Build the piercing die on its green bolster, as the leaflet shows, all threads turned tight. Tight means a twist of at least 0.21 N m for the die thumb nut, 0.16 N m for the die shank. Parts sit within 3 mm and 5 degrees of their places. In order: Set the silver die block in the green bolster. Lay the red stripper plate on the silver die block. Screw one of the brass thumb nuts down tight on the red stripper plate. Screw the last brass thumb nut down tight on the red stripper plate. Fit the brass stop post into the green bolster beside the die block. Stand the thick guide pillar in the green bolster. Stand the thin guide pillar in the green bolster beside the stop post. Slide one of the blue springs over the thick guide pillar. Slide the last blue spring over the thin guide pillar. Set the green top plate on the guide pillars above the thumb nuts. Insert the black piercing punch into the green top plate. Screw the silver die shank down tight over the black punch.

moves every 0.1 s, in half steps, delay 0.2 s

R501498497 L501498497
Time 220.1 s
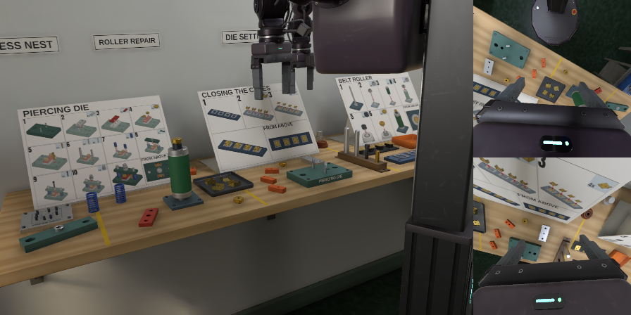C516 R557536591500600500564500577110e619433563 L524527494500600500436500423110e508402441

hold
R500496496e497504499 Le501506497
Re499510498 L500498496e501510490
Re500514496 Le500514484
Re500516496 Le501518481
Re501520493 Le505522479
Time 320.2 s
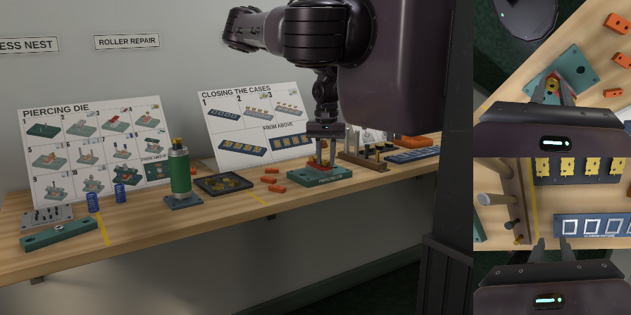C516 R629577558500600500586500550030e689486521 L565584525500600500415500553026e508484488

L500500496500618500500e522464502
L498500496500618500500
L498500496500618500500e527460499
L499500498500618500500
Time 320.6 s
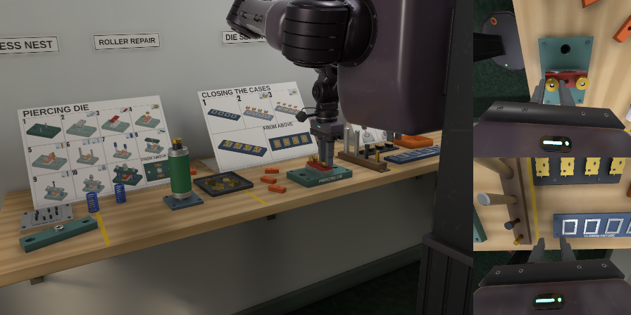C516 R629577558500600500586500550030e689485521 L565584524500600500489500599026e512476488

L499500498500618500500
L499500498500618500500
L499500498500618500500e522482499
L499500498500618500500e510496501
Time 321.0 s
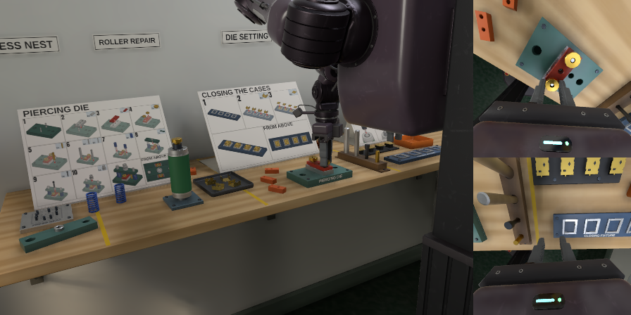C516 R629577558500600500586500550030e689486521 L565584524500600500571500571026e518468487

L500500500500618500500e502506504
L500500500500618500500e499508503
L500500500502618499500e505502502
L500500500502618499500e503500501
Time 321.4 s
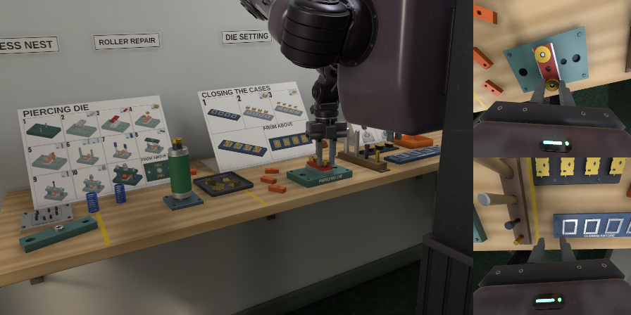C516 R629577558500600500586500550030e689486521 L564584524500600499599500489026e518467487

L502500499502618499500e501504502
L502500499500618500500e499508503
L502500499499618498500e501506502
L502500499499618498500e501504502
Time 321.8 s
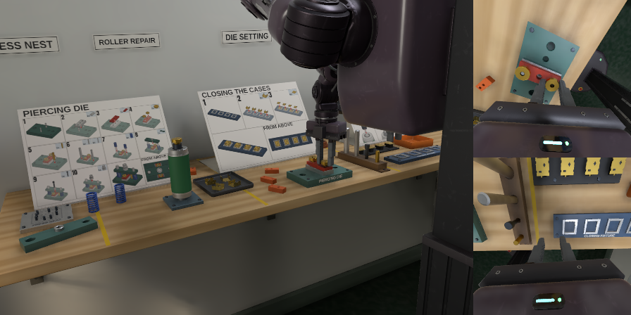C516 R629577558500600500586500550030e689486521 L564584524499600500553500415026e519467487

L504500498499618498500e503500501
L504500498499620498500e503500501
L504500498499620498500
L503500496499600498500
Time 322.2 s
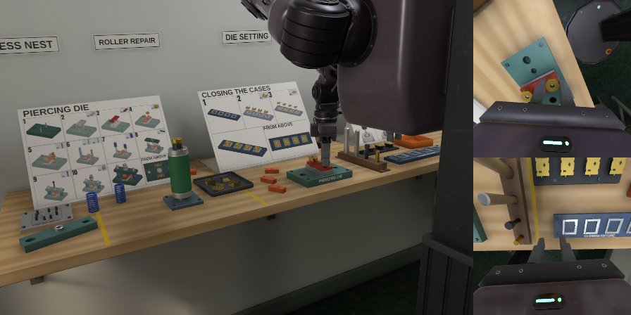C516 R629577558500600500586500550030e689486521 L564584525499600500467500406026e519467487

L503500496500554500500
hold
hold
L499498498500500500500
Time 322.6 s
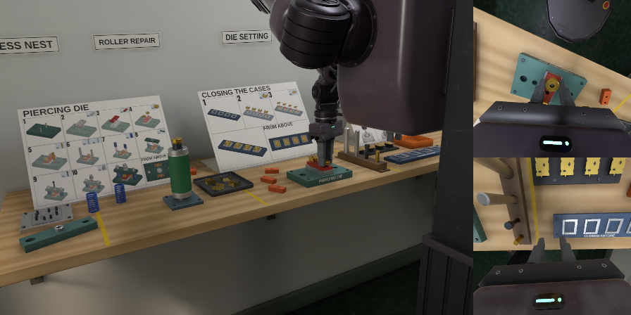C516 R629577558500600500586500550030e689486521 L564584525499600500428500431026e522464487

hold
hold
hold
L499498498500500500510
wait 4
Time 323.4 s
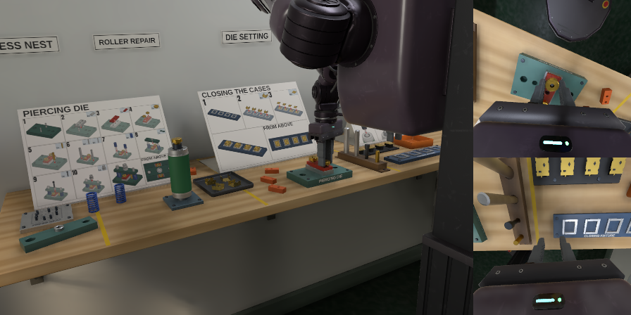C516 R629577558500600500586500550030e689486521 L564584525500600500428500431026e522464487

hold
L500500496500498500500
L500500496500468500500e478526505
L502500495500420500500
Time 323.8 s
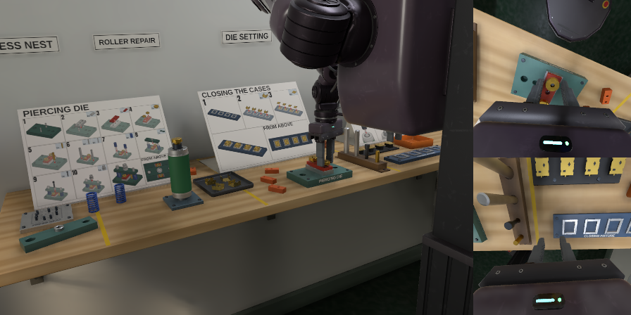C516 R629577558500600500586500550030e689486521 L564584525499600500428500431036e522464487

L500500496500390500500
L499498498502384499500
L499498498502384499500
L501500497500382500500
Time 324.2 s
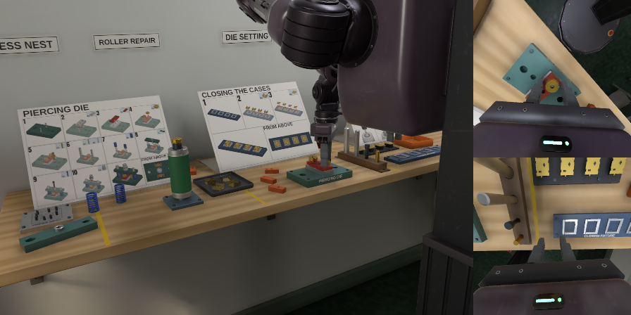C516 R629577558500600500586500550030e689486521 L565584525500600500481500402036e514472488

L500500496500382500500
L500498496500382500500e488532502
L499498498500384500500
L499500498500382500500
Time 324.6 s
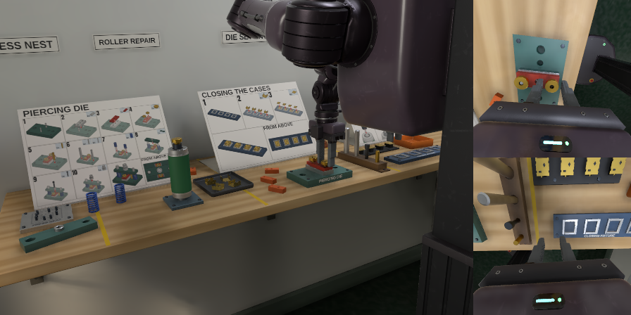C516 R629577558500600500586500550030e689486521 L565584524500600500565500424036e510480488

L500500496500382500500
L500498496500382500500e496520500
L499498498500384500500e505496502
L499498498500384500500e505498502
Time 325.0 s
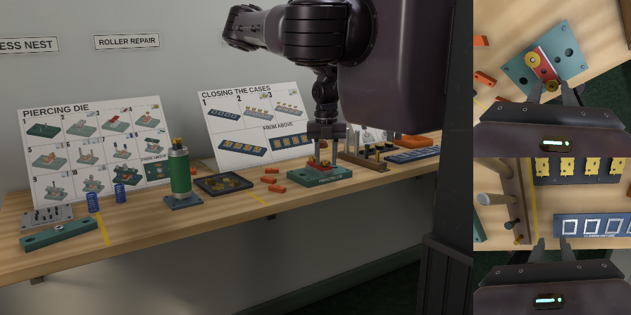C516 R629577558500600500586500550030e689485521 L565584524501600500600499503036e507487488

L500498496498382501500e505502502
L498498496498382501500e505500502
L499500498500382500500e505502502
L499498498500382500500e505498502
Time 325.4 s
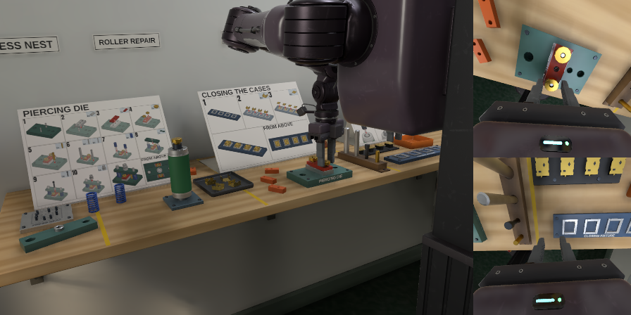C516 R629577558500600500586500550030e689486521 L565584524500600500560500580036e507486488

L498500496500382500500e498508501
L499498498501384502500e504504503
L498500496500384500500e508502502
L501498497500382500500e505502502
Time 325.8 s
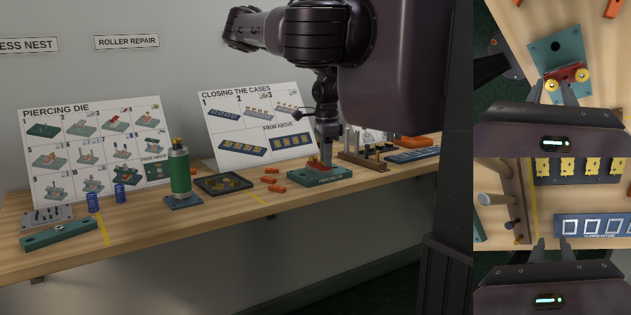C516 R629577558500600500586500550030e689485521 L565584524500600500475500597036e507486488

L501498497500382500500e505502502
L498498496500382500464e503504501
L498498496500412500500
L498500496500460500500
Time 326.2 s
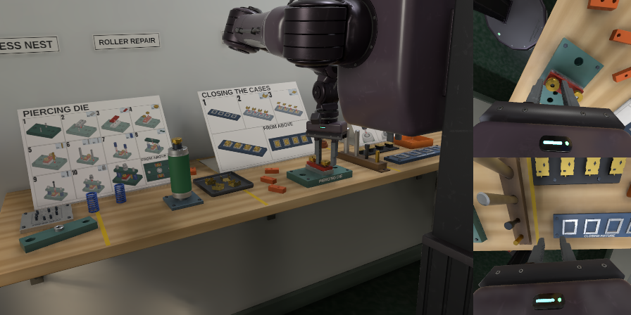C516 R629577558500600500586501550030e689486521 L565584525500600500409500542036e507487488

hold
L499498498
hold
hold
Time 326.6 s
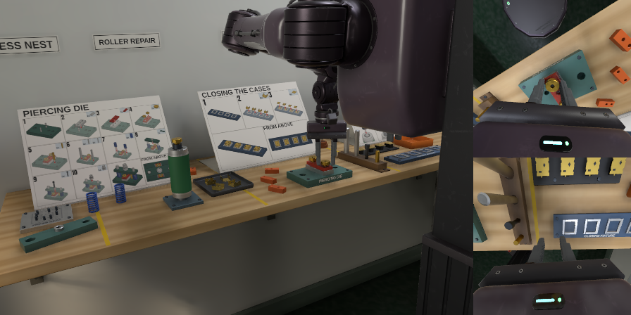C516 R629577558500600500586500550030e689486521 L564584524500600500401500514027e507488488

L501498497502532499500
L501498497502580499500
L501498497500610500500e515466503
L501498497500618500500
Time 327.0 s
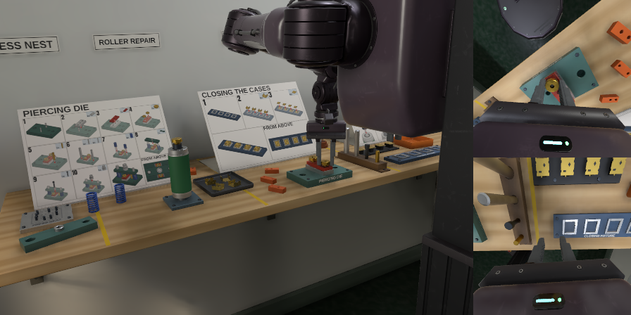C516 R629577558500600500586500550030e689486521 L564584524500600500409500541026e507486488

L501498497500618500500e522460502
L501498497500618500500
L501498497500618500500
L501498497500618500500e525466500
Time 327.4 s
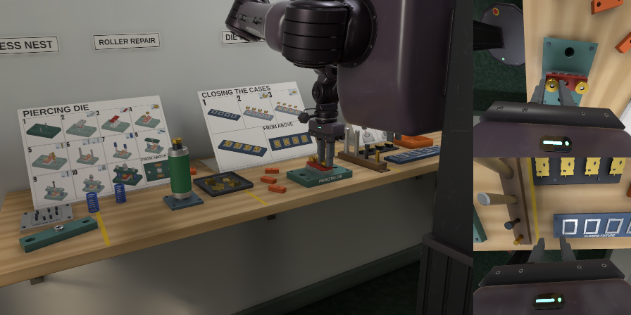C516 R629577558500600500586500550030e689486521 L564584524500600500475500597026e511477488

L501498497500618500500
L501498497500618500500e531464499
L501498497500618500500
L501498497500618500500e518486499
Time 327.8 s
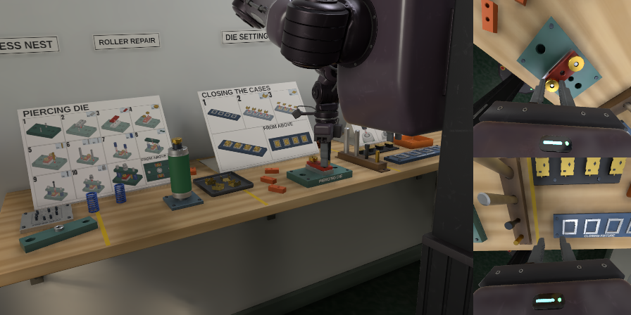C516 R629577558500600500586500550030e689486521 L564585524500600500561500580026e517470488

L501498497500618500500e503502501
L501498497500618500500e498504501
L501498497500618500500e501504502
L501498497500618500500e501504502
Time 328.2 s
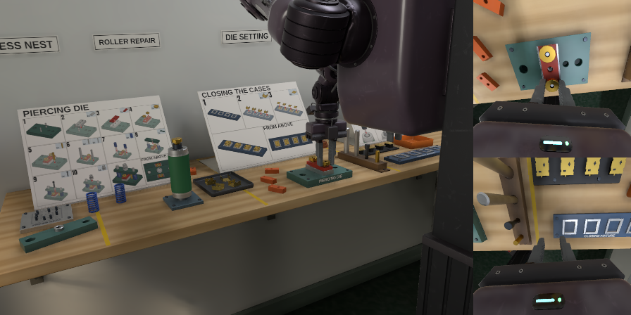C516 R629577558500600500586500550030e689486521 L564585524500600500600500502026e518467487

L501498497500618500500e501504502
L501498497500618500500e503500501
L501498497500618500500e503500501
L501498497500618500500e501506502
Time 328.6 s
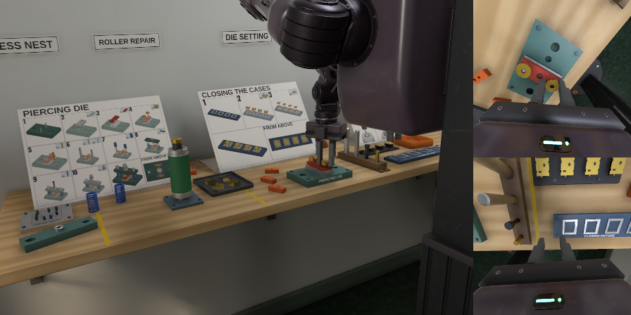C516 R629577558500600500586500550030e689486521 L564585524500600500564500423026e519467487

L501498497500618500500e504504503
L501498497500618500500e504504503
L501498497500618500500e503500501
L501498497500618500500
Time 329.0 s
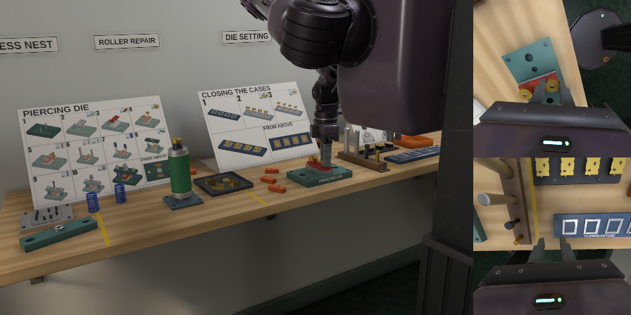C516 R629577558500600500586500550030e689486521 L564585524500600500479500402026e519467487

L501498497500588500500
L501498497500538500500
L501498497500508500500
hold
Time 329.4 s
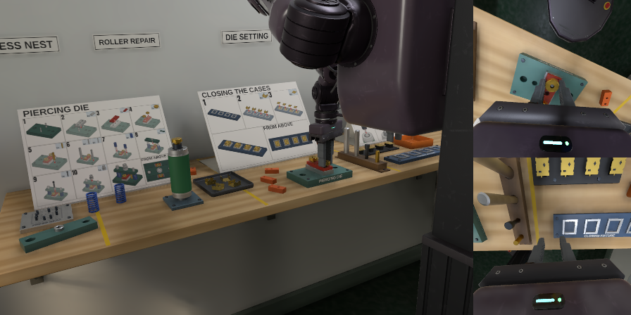C516 R629577558500600500586500550030e689486521 L564585525500600501427500432026e521464487

L501498497500500500510
hold
hold
hold
hold
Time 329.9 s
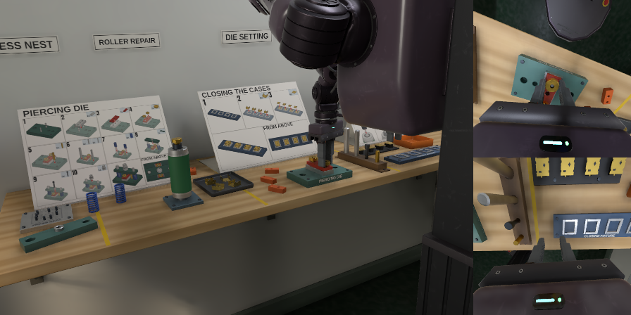C516 R629577558500600500586500550030e689486521 L564585525500600501426500433026e522464487

hold
L496498497500498500500
L498498496500470500500e485524506
L499498498500424500500e464548509
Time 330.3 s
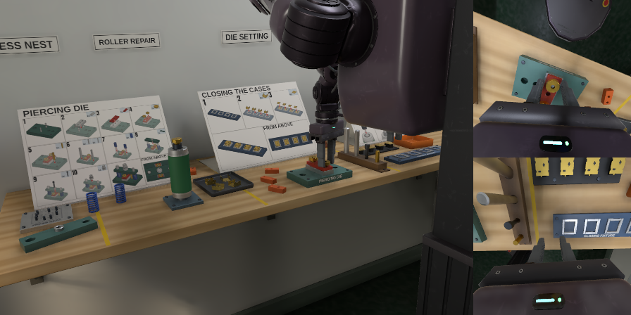C516 R629577558500600500586500550030e689486521 L565585525500600500426500432036e522464487

L499500498500396500500
L498500496500390500500
L498498496500390500500
L498498496500388500500
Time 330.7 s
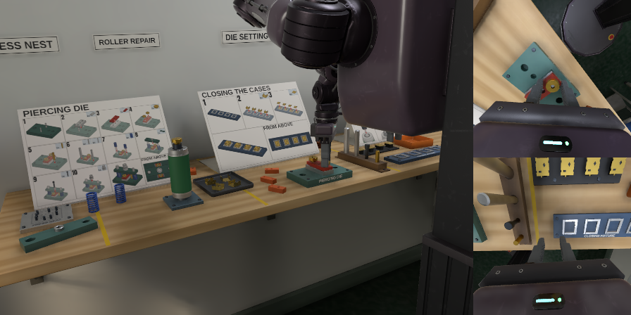C516 R629577558500600500586500550030e689486521 L565585525500600500486500401036e514473488

L501500497500388500500
L499500498500390500500e492526502
L499498498501390502500
L498498496501390502500
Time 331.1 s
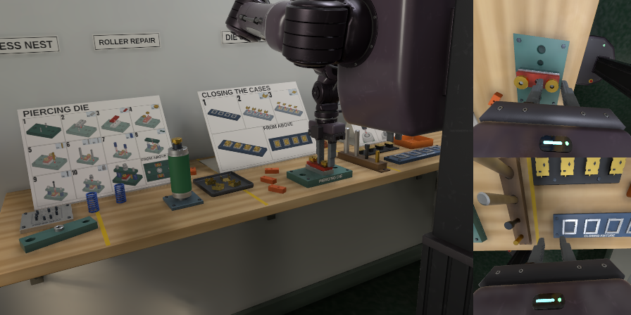C516 R629577558500600500586500550030e689486521 L565585525500600499565499424036e510481488

L500500496500390500500
L499498498500388500500e496524500
L499498498500388500500e503502501
L501498497500390500500e505502502
